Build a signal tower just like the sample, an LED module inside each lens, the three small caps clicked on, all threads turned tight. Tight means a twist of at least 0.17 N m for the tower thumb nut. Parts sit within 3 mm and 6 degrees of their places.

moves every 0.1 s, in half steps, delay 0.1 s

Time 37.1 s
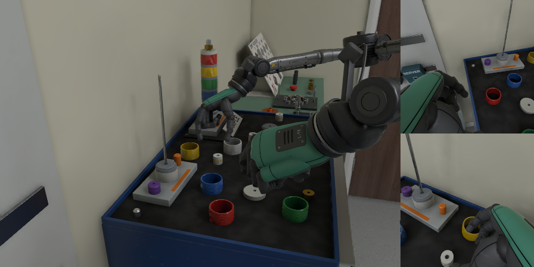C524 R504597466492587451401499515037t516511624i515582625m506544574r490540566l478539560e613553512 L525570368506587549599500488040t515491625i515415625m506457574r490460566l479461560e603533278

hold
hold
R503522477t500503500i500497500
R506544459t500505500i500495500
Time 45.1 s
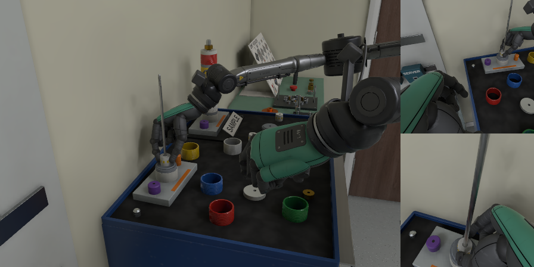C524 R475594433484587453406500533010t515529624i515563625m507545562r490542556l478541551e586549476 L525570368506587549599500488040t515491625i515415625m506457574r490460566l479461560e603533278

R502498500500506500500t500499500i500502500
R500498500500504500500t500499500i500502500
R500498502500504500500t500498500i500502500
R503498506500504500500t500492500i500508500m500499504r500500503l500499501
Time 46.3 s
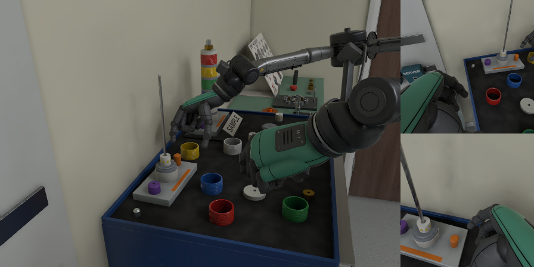C524 R489593454479587455409499541048t515503624i515590626m506543574r491540565l479539558e598549499 L525570368506587549599500488040t515491625i515415625m506457574r490460566l479461560e603533278

R572508571500504498500
R572508571498506498500
R570510571
R566508566500504500500
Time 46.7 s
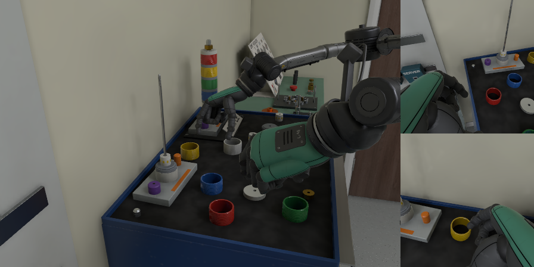C524 R505595469477586455411500545048t515503624i515590626m506543574r491541566l478539559e614549514 L525570368506587549599500488040t515491625i515415625m506457574r490460566l479461560e603533278

R558508557
R546506544500502498500
R533504532500502498500
R516502516
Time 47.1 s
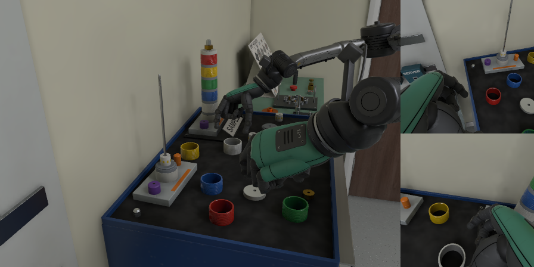C524 R517596481476587456412500547048t515503624i515590626m506543574r491541566l478539559e628548522 L525570368506587549599500488040t515491625i515415625m506457574r490460566l479461560e603533278

hold
R500500500
hold
hold
Re504518497
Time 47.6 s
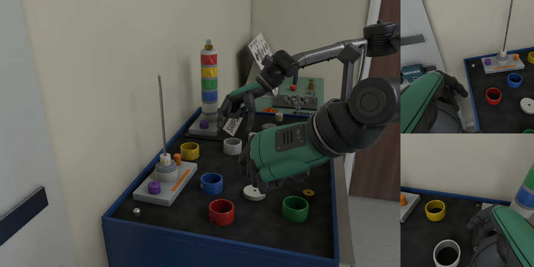C524 R518597482476587456412500547048t515503624i515590626m506543574r491541566l478539559e631548523 L525570368506587549599500488040t515491625i515415625m506457574r490460566l479461560e603533278

Re505536493
Re505540491
Re505540491
Re505542489
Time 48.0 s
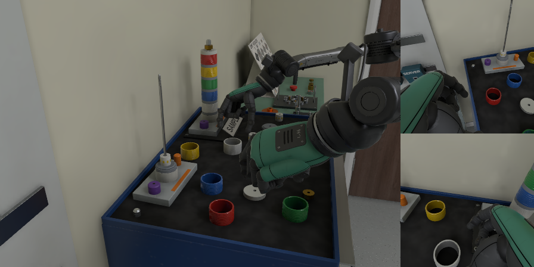C524 R518597482477587456412500547048t515503624i515590626m506543574r491541566l478539559e632556521 L525570368506587549599500488040t515491625i515415625m506457574r490460566l479461560e603533278

R500498498e504544485
Re504544483
R500500500e501546480
Re501550478
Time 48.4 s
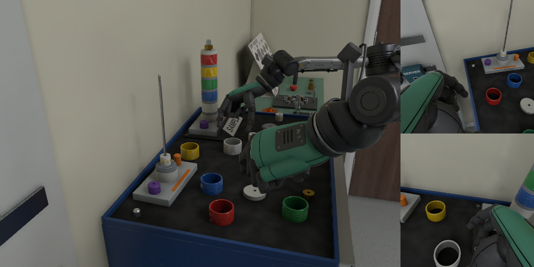C524 R518597482477587456412500547048t515503624i515590626m506543574r491541566l478539559e632563519 L525570368506587549599500488040t515491625i515415625m506457574r490460566l479461560e603533278

Re502538482
R500500500
hold
hold
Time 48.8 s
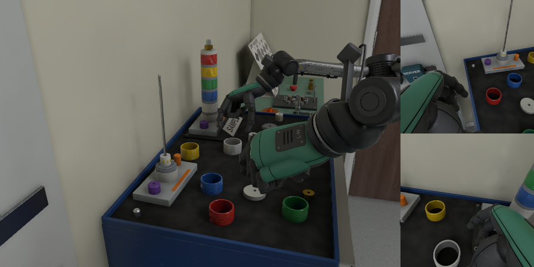C524 R518597482477587456412500547048t515503624i515590626m506543574r491541566l478539559e632570515 L525570368506587549599500488040t515491625i515415625m506457574r490460566l479461560e603533278

R499520480i500501500
R497540462t500504500i500497500
R495540462
R494530475500502502500t500504500
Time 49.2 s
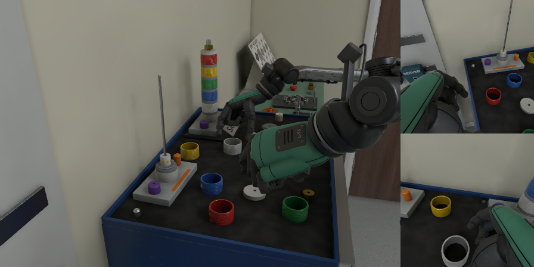C524 R517602477477587456412500547046t515505624i515588626m506543574r491541566l478539559e632572514 L525570368506587549599500488040t515491625i515415625m506457574r490460566l479461560e603533278

R496522486t500504500i500497500
R499514496t500504500i500497500
R500506500t500504500i500497500
Rt500504500i500497500
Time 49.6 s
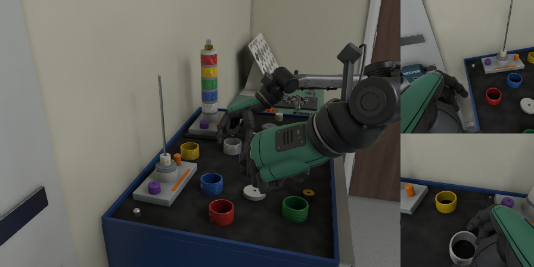C524 R517607475476587456412499548039t515510624i515584626m506543574r491541566l478539559e631575512 L525570368506587549599500488040t515491625i515415625m506457574r490460566l479461560e603533278

R500500500i500496500
Rt500503500
Rt500503500i500496500
Rt500503500i500495500
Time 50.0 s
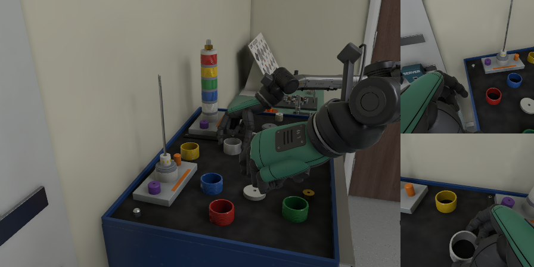C524 R517607474476587456412499548033t515514624i515580626m506543574r491541566l478539559e631575512 L525570368506587549599500488040t515491625i515415625m506457574r490460566l479461560e603533278

Rt500504500i500495500
Rt500504500i500494500
Rt500502499i500496499
Rt501508499i501491498m500500498r500500498l501500499
Rt501514498i501487497m500500497r500500497l501500497
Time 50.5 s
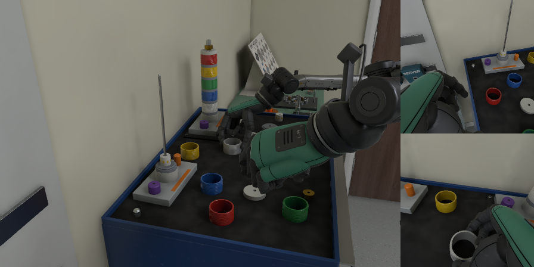C524 R517607475476587456412499548029t515515624i515576626m506543574r491541566l478539559e631575512 L525570368506587549599500488040t515491625i515415625m506457574r490460566l479461560e603533278

Rt501515498i501487498m500500497
Rt501516498i501486498m500500497r499500497l501500497
Rm500500497r499500497
R500492500m500500497r500500497l500500498
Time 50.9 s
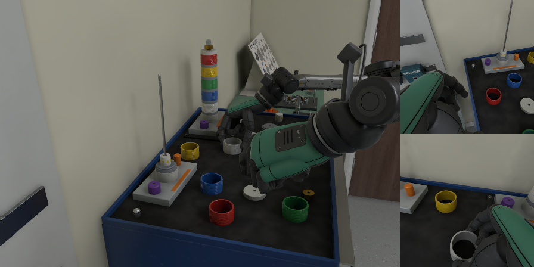C524 R517607475476587456412499548028t515516624i515575625m506543571r490540562l479539556e631575512 L525570368506587549599500488040t515491625i515415625m506457574r490460566l479461560e603533278

R500478500m500500497r500501497l500500498
R496458499
R489440493500498500500m500500497r500501497l500501498
R480428485500496500500
